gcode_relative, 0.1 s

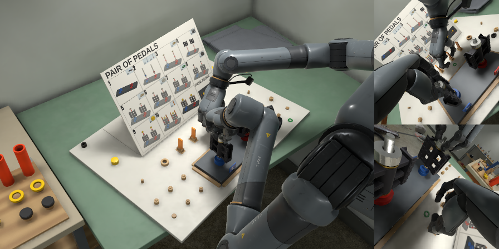R 548 -65 56, -1 0 -100, -17 99 0, 15, tips 17 24 108, 26 68 109, 6 44 75, -13 40 67. L 448 28 148, -1 -1 -100, -95 31 0, 13, tips 19 -30 123, 25 -62 125, 6 -58 123, -14 -43 56. Base. Camera -31 740 1045, 46 -54 -71, -76 -66 0

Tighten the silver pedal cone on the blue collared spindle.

T1 G91 G1 X0.1 Y0.2 Z-8.0 A0.0 B0.0 C0.0 S15.2
T2 G91 G1 X-0.1 Y0.2 Z0.3 A0.0 B0.0 C0.0 S0.1
T2 M100 (thumb) 2.9 12.0 5.0
T2 M100 (index) 1.0 -7.0 3.0
T2 M100 (middle) 0.0 -3.0 2.0
